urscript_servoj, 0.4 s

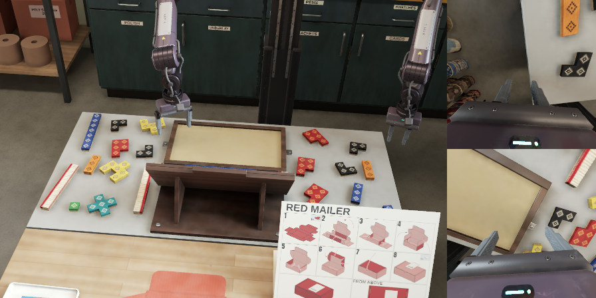R joints 51 47 -75 57 -62 -13 63, 500 -393 70, 1 0 -100, 50 -87 1, 101. L joints 71 51 -123 68 -40 5 100, 450 412 40, 0 0 -100, -23 -97 1, 41. Torso joints 930. Base. Camera 1926 -134 1204, -76 -4 -65, -8 100 2
servoj([0.8852, 0.8276, -1.3090, 0.9984, -1.0903, -0.2302, 1.1022]) # right
rq_move(21) # right
servoj([1.2342, 0.8824, -2.1553, 1.1831, -0.7028, 0.0871, 1.7453]) # left
rq_move(160) # left
set_torso([0.930])
set_base([0.000, 0.000, 0.0000])

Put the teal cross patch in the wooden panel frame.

servoj([0.8900, 0.8141, -1.3118, 0.9732, -1.0913, -0.2249, 1.0924]) # right
servoj([1.2315, 0.8709, -2.1549, 1.1677, -0.7062, 0.0945, 1.7458]) # left
set_base([0.013, -0.008, 0.0001])
